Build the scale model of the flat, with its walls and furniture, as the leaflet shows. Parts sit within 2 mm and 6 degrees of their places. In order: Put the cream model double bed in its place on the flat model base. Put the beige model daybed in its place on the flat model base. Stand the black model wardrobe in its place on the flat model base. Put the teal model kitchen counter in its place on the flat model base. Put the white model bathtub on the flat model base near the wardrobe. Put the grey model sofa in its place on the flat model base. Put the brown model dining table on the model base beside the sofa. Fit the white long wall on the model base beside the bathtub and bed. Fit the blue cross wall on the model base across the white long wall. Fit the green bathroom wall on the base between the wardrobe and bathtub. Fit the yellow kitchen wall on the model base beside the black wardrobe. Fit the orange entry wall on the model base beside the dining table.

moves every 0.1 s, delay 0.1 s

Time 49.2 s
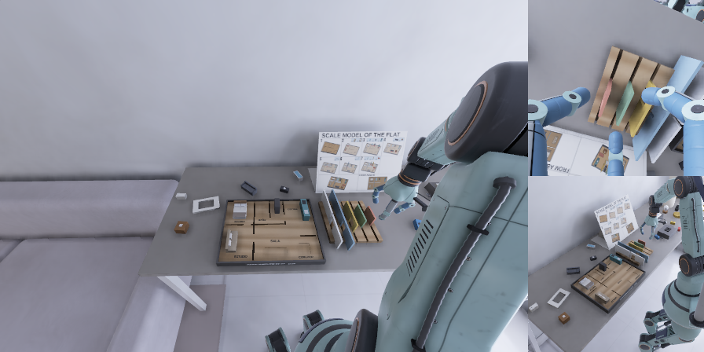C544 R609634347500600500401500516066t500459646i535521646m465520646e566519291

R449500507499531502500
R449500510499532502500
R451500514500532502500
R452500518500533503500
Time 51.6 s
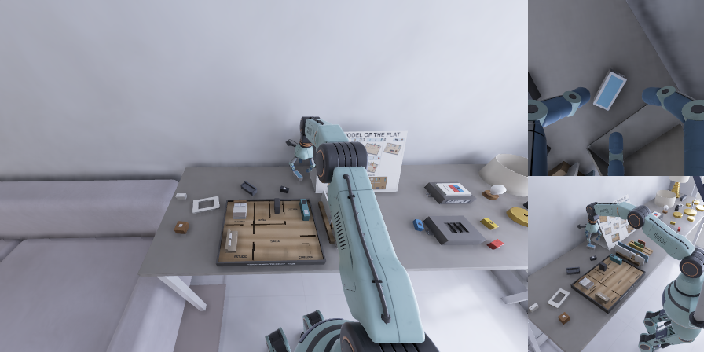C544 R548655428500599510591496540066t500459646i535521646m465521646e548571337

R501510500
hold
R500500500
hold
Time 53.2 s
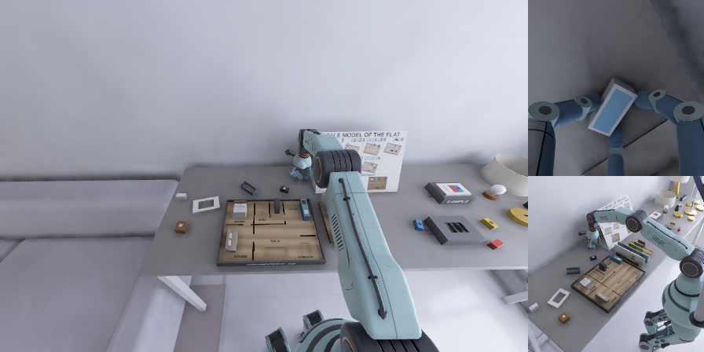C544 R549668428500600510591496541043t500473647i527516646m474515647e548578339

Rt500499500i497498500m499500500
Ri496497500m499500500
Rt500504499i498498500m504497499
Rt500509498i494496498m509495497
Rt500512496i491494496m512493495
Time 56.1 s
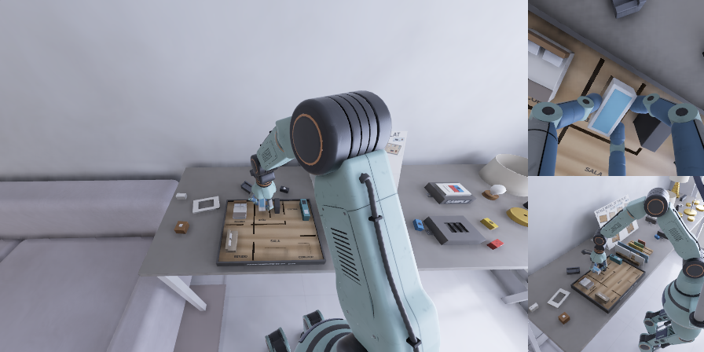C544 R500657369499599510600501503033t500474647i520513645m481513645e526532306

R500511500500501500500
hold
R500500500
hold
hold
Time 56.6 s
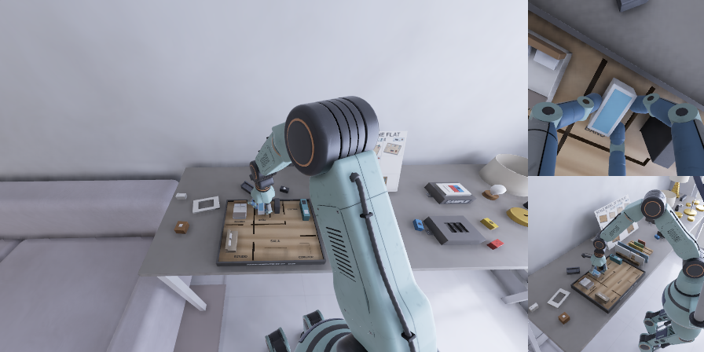C544 R499661369499599510600501502033t500474647i520513645m481513645e525535308

R502502499500499498500
R503504499500499496500
R502504499
R500503500500500499500
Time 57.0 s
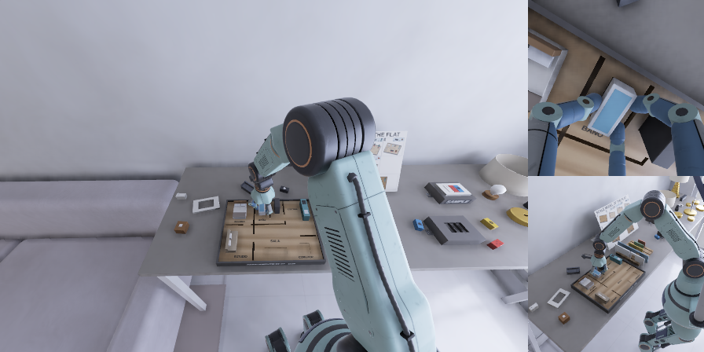C544 R500662368502599510600498503033t500474647i520513645m481513645e524535309

R499502499
R498501498
R499501499
hold
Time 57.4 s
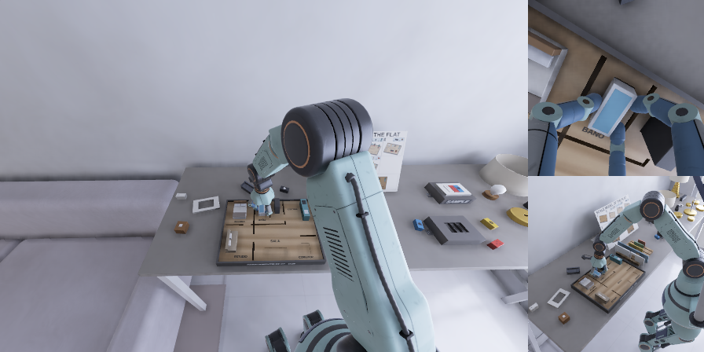C544 R500663368502599510600497503033t500474647i520513645m481513645e523536309

R501502500498500503500
R502503501497500506500
hold
hold
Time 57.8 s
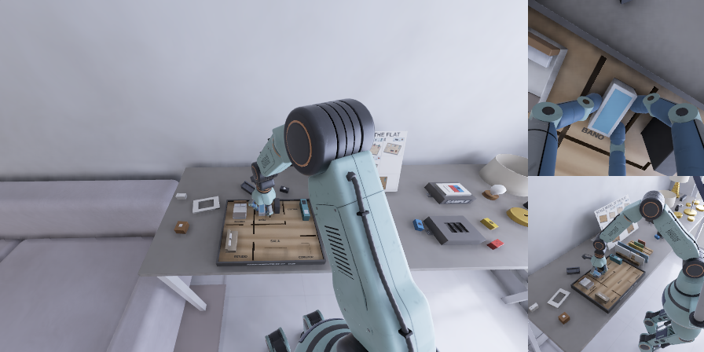C544 R500664368497600507600502503033t500474647i520513645m481513645e524536310

R500501500
hold
Rt500508497i501497500m500496499
Rt500503499i500499500m500498500
R500500500t500499500i501501500m499501500
Rt500497500i503501500m497501500
Rt500495500i505502500m495502500
hold
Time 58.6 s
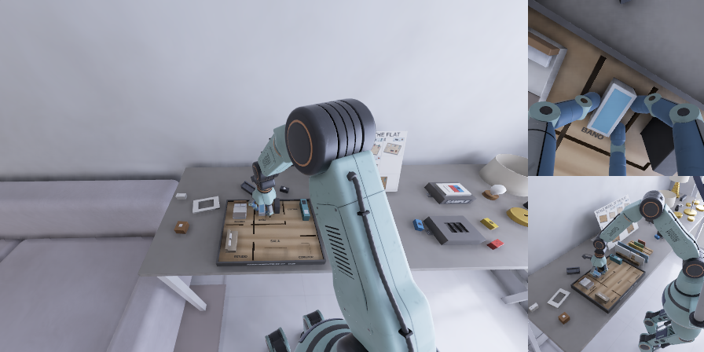C544 R500664368497600507600503503037t500471647i521515645m480514645e525536310

Ri502501500m497502500
R500498500t500495500i505502501m493503501
R500489500t500487499i513506501m485507501
R500480501499499500500i513506501
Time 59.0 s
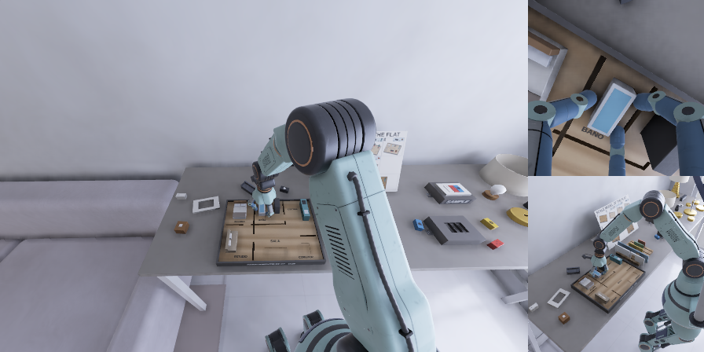C544 R500663368497600507600503503049t500465647i526517645m473517646e525536310

R497475507499493500500i510505501
R493475515499488500500m496502500
R489482522499484499500
R487489528498482499500
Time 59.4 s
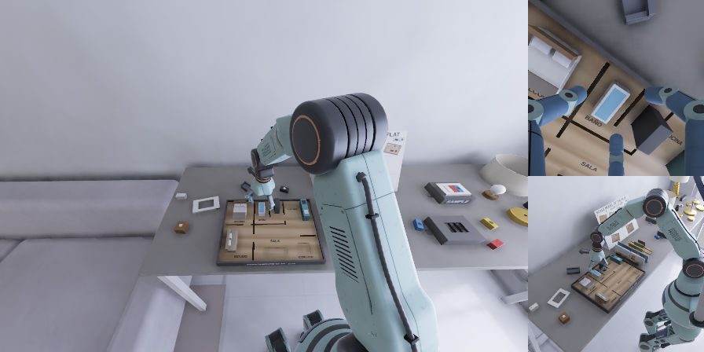C544 R498653373496600506599503516073t500455646i538522647m462522646e526533308

R486494530498482499500
R486497530499482499500
R486499530499482499500
R485501530499482499500
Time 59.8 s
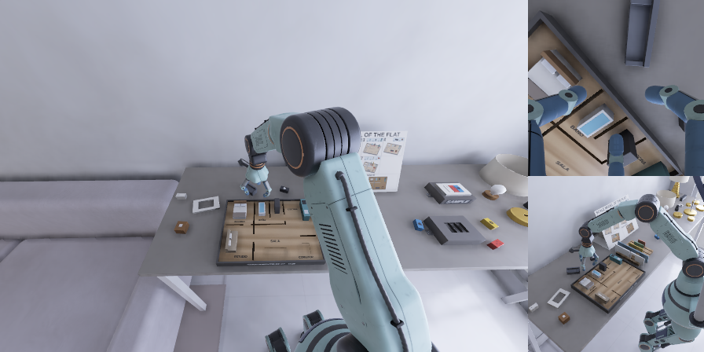C544 R492650385497600502591502542073t500455646i538523647m462523646e523541314

R485503530500481499500
R486505530500482498500
R487510528500482498500
R488515525500483499500
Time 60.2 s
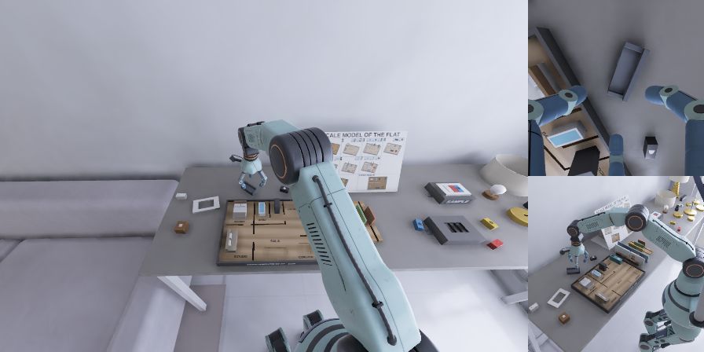C544 R486652398499600500575501566073t500455646i538523647m462523646e519555323

R492517516500488500500
R496517508500494500500
R499510503
hold
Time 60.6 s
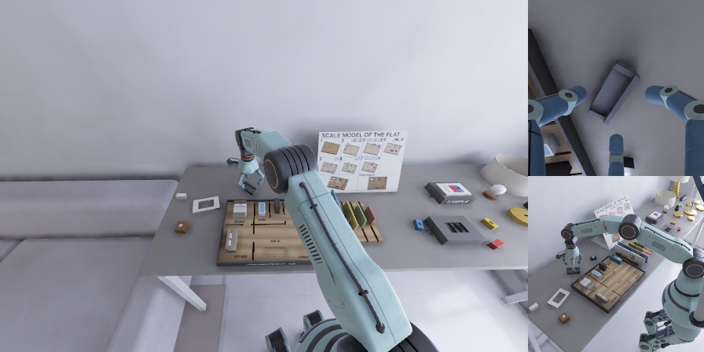C544 R483659404500600499564501577073t500455646i538523647m462523646e516569329

hold
hold
R500509500501500500500t500505500i496497500m504497500
R500519500
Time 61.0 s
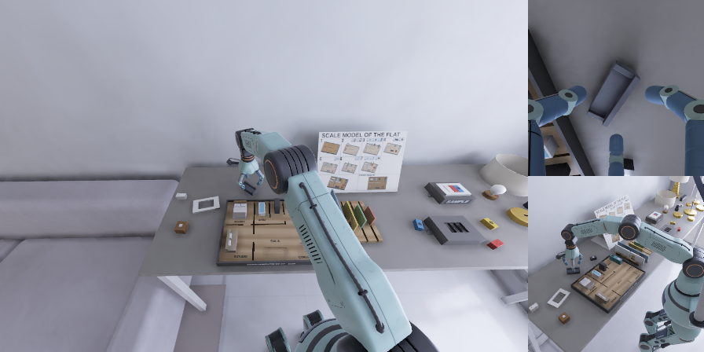C544 R483659404500600500564500577073t500455646i538523647m462523646e516569329

R500521500t500505500i496497500
R500517500t500504500i496497500m504498500
R500510500t500504500i496497500m504498500
Rt500504500i495498500m504498500
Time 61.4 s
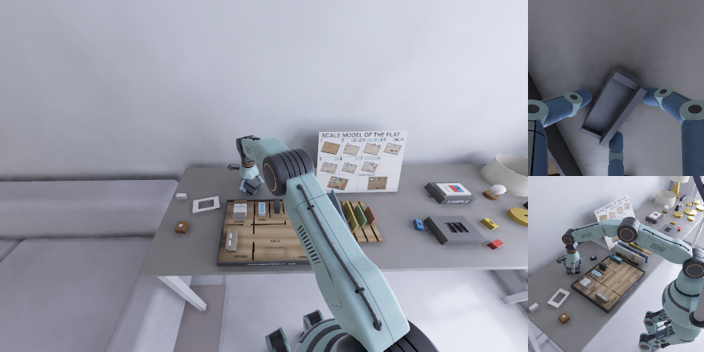C544 R483668404500600500564500577061t500461646i533519647m467519646e515573330

Rt500504500i495498500m504498500
Rt500504500i495498500m504498500
Rt500504500i496497500m504498500
Rt500504500i496497500m504498500
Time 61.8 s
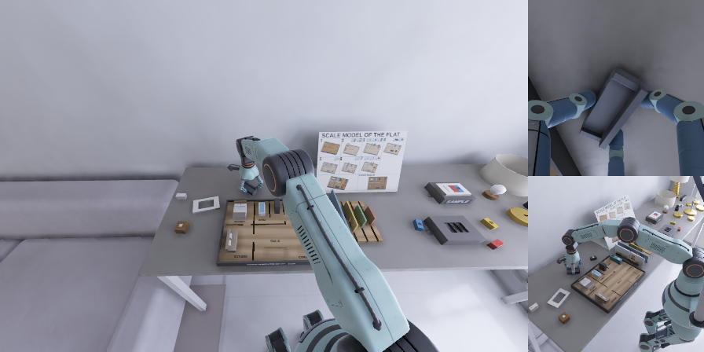C544 R483668404500600500564500577050t500467646i528516647m471517646e515573330

Rt500504500i496497500m504498500
Rt500499500i500499500m504497500
Rm504497500
Rm504497500
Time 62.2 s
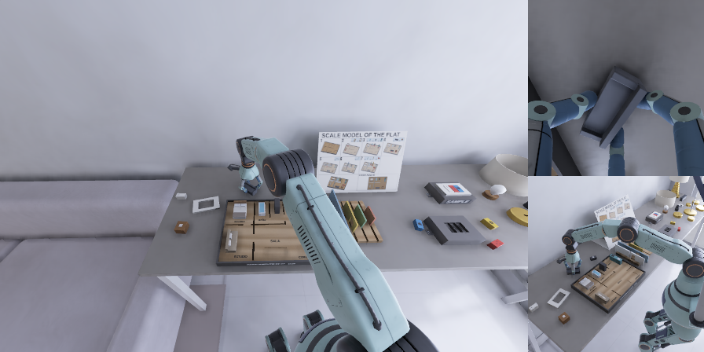C544 R483668404500600500564500577046t500467647i526515647m475515647e515573330

Rm504497500
Rm504497500
Rm502498500
Rt500504499i495497498m503497498
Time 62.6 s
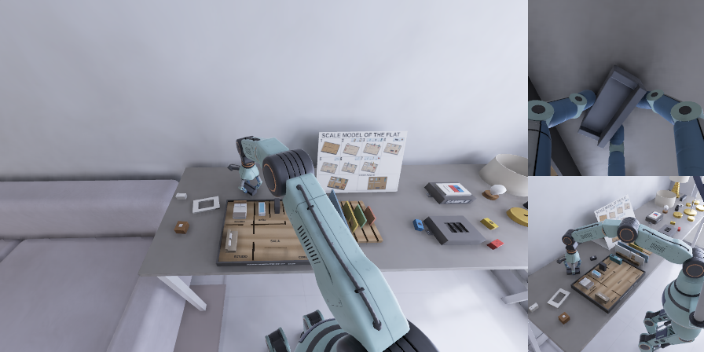C544 R483668404500600500564500577044t500466647i526515647m479513647e515573330

Rt500508498i490495497m507495496
Rt500510497i488494496m510493495
Rt500510497i493495497m508493496
Ri494494497m507493496
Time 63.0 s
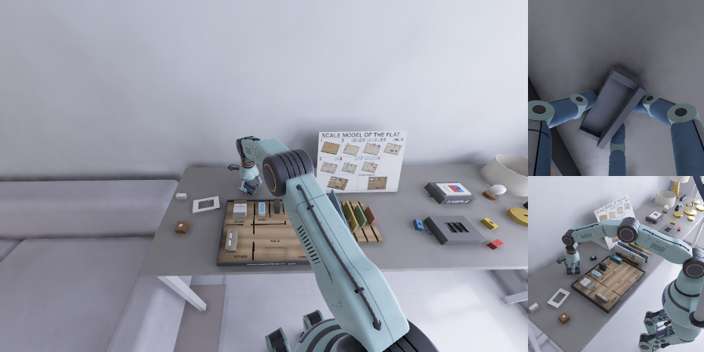C544 R483668404500600500564500577035t500467646i518513645m483513645e515573330

Rt500510497i496495498m506493497
hold
hold
R500490499500497500500t500509498i498495499m503493498
R501480498500492500500i499495499m502493498
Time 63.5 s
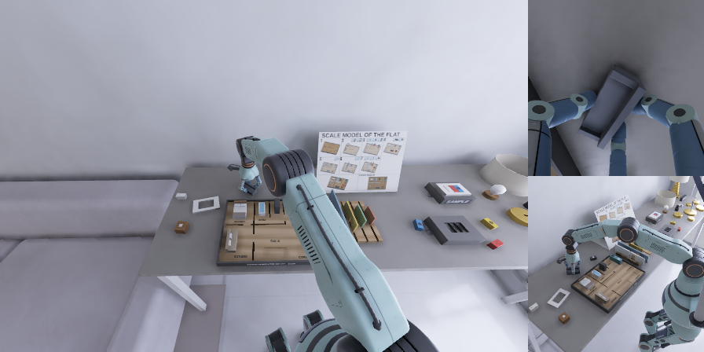C544 R483668404500600500564500577034t500467646i517512644m485512645e515573330

R502475494500482500500t500508498
R504475489500472500500i500495499m501493499
R505477484500468500500
R507480480499468499500m501493499
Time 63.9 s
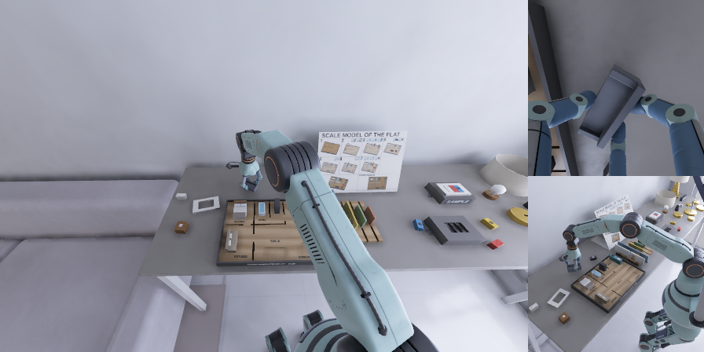C544 R483658402500600501542500591034t500467647i518512645m484512645e517564327

R508484476499467499500
R509488474499467500500i501496500
R509492473499468500500
R509494473499467499500
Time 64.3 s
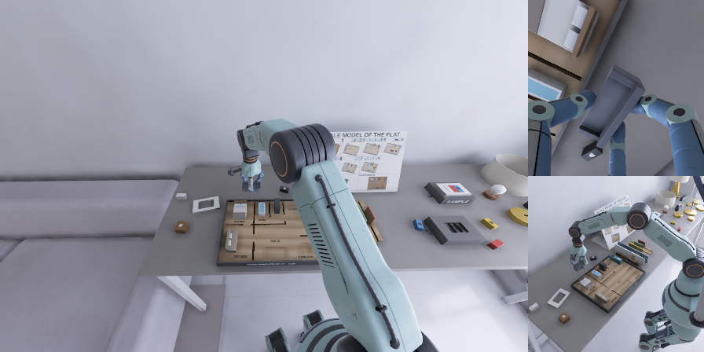C544 R487651392500600500493500600034t500466647i518512645m484512645e519550320

R509495472500467499500
R509496472500468500500m500493498
R509498472499467500500
R509499472499467499500
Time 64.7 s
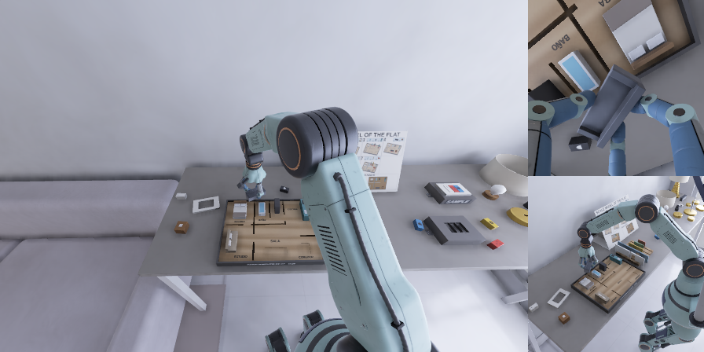C544 R491649379500600500446500584034t500466647i518512645m484512645e522539312

R510500471499467499500
R509500472499468499500
R509500472499467499500
R510500472500467499500
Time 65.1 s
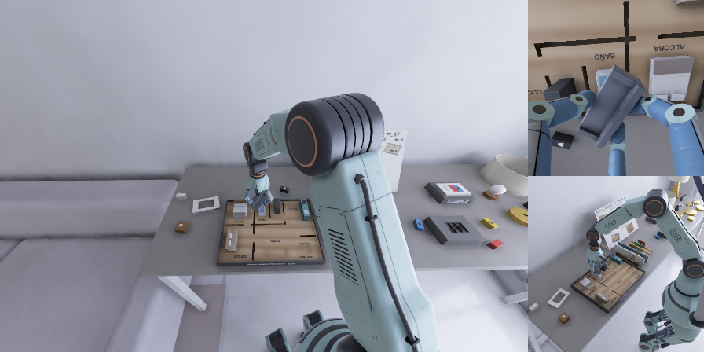C544 R495649367501600500412501548034t500466647i518512645m484512645e525532305

R510500472500468500500i502495499m499493499
R510499471499467500500
R509499472499467499500
R509500472500467499500
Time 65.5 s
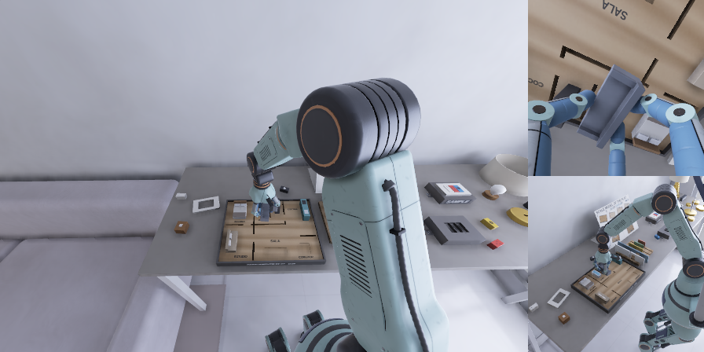C544 R500648354501600500400501500035t500466647i518512645m484512645e528525298

R509501471500467499500
R509501472500468499500
R510501472500467499500
R510502472500467499500
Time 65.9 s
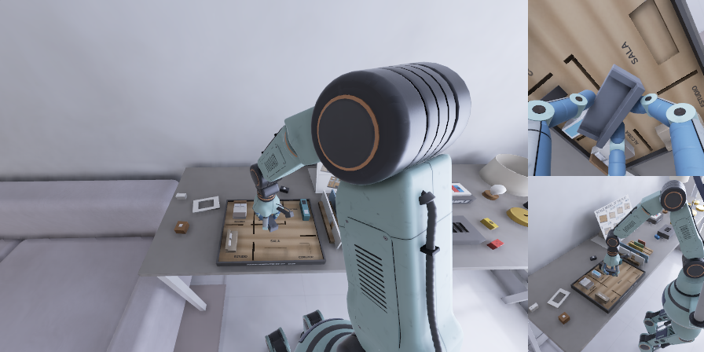C544 R504649342502600501412502452035t500466647i518512644m484511645e530520291

R509504472499467500500
R509505473499468500500
R509507473500468499500
R509510473500468499500
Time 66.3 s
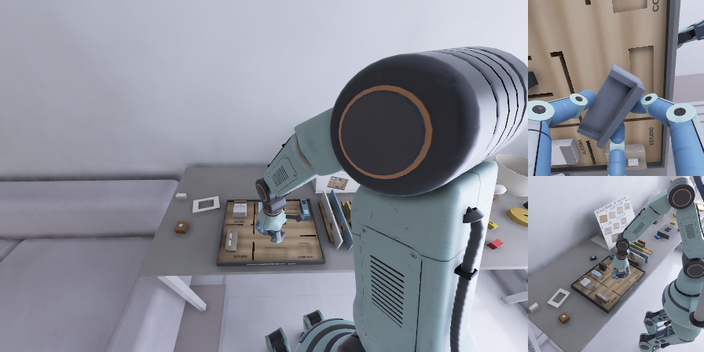C544 R508650330501600502446502416035t500466647i518512644m484511645e533517284

R508514476500467500500
R507518481500470500500
R504519488500480500500
R501518495500489500500
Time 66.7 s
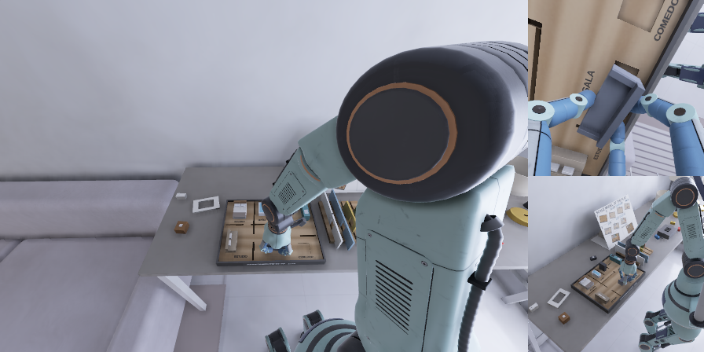C544 R512656319500600502492502400035t500466647i518512644m484511645e533516283

R500511499
hold
hold
hold
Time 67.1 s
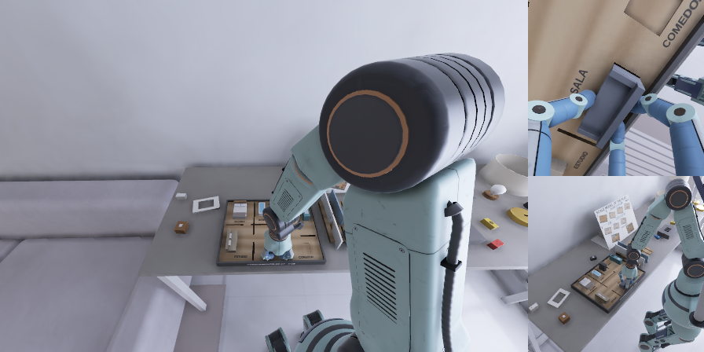C544 R512661318500600502502502400035t500466647i518512644m484511645e531519287

R500501500498500500500
R499503500497500501500
R499504500
R500503500
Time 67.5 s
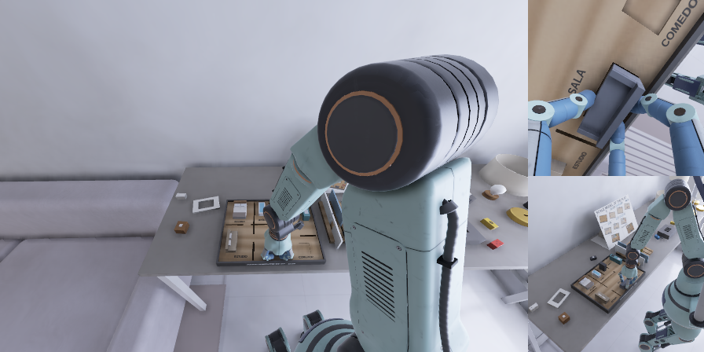C544 R512662318500600500502500400035t500466647i518512644m484511645e531519288

R501502501
R502501502
R501501501
R501502500
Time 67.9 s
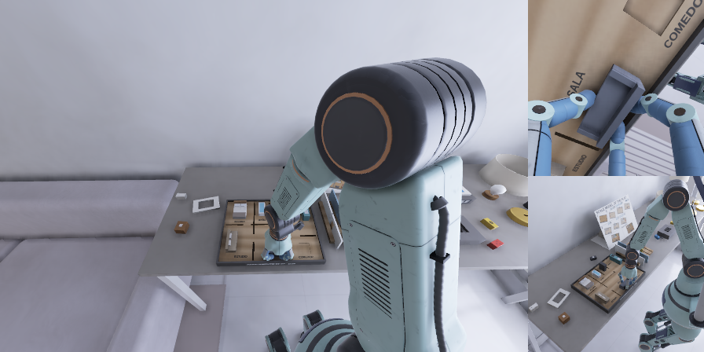C544 R513663318499600500502500400035t500466647i518512644m483511645e530520289

R500503499503500498500
R499503498505500498500
Ri502496500
R500500499501500500500
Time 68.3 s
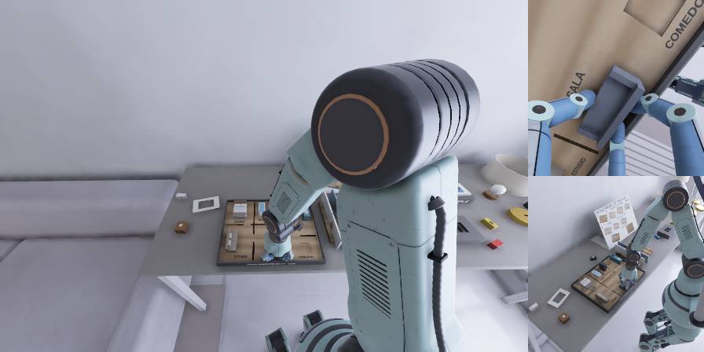C544 R513664318501600504502504400035t500466647i519512644m483511645e529520289

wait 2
Rt500507498i501497500m500496499
Rt500502499i500499500m500498500
Rt500499500i501501500m499500500
R500499500t500497500i503502500m497502500
Rt500495500i505502500m495503500
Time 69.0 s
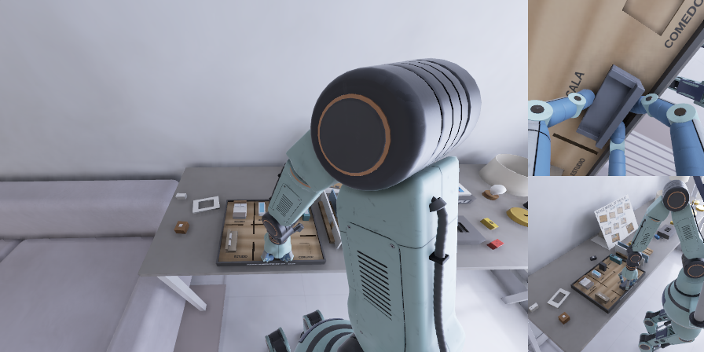C544 R513664318501600505502504400037t500464647i519512645m483512645e529520289

Rt500495500i510505501m487506501
Rt500499500i509504502
R499496500t500495500i514507502m484508502
R500487499t500495500i516510501m483510501
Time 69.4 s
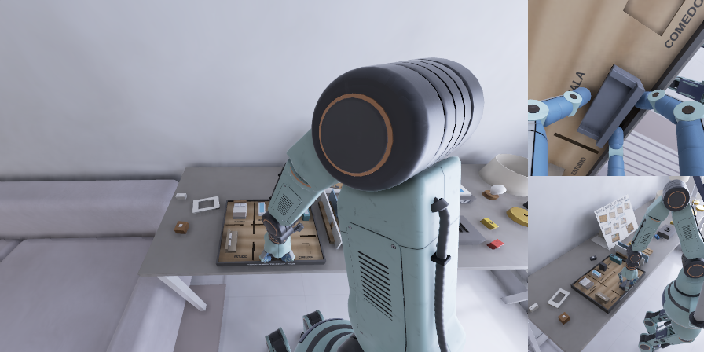C544 R512663318501600504502504400053t500460647i528515646m473516645e530520288

R496478501i515510500m484510500
R484474505i507505500m492505500
R470476509i500500501m501500500
R456484513499501500500i497498500
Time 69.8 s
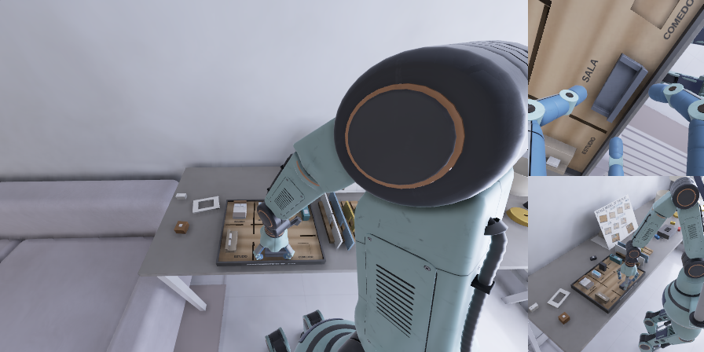C544 R507654319501600505502505400080t500455647i542525646m457525646e532516282

R449492515m503498500
R447497516499501500500
R447499516499502501500m501499500
R447499516
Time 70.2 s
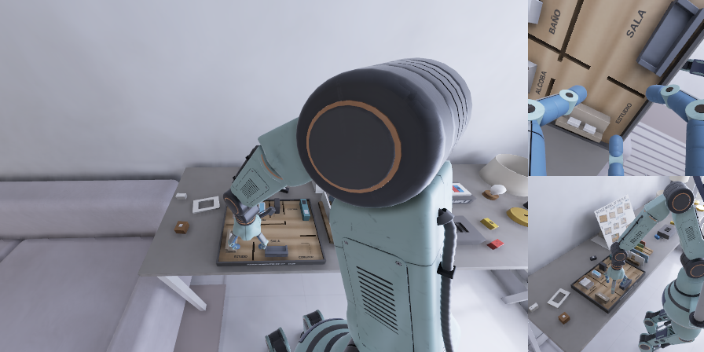C544 R485650326502600503500503400075t500455647i539523646m460523646e525519284

R448499516499501501500
R448500516
R448501516500501501500
R447500516500502501500
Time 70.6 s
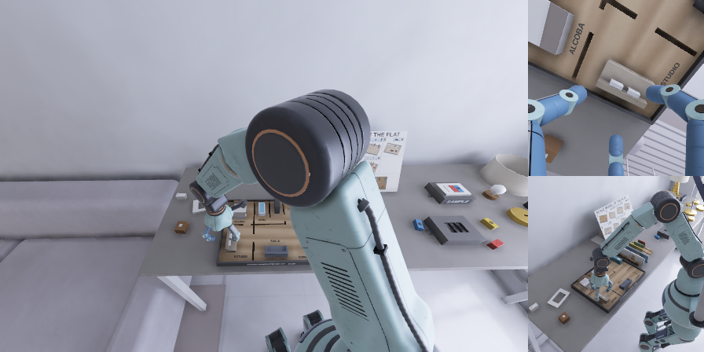C544 R462650332501600502498502400075t500455647i539523646m460523647e513527290

R447500516
R447501517500501501500
R448502516499501501500
R447504516499501501500
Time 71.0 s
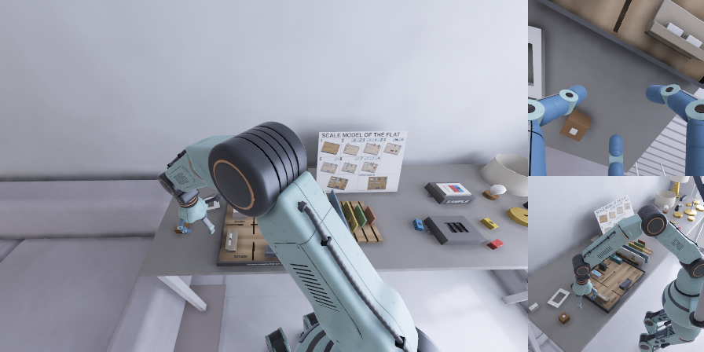C544 R439650339501600501496501400075t500455647i539523646m461523647e499539295

R449507516500502501500
R455511514
R466514511
R480517507
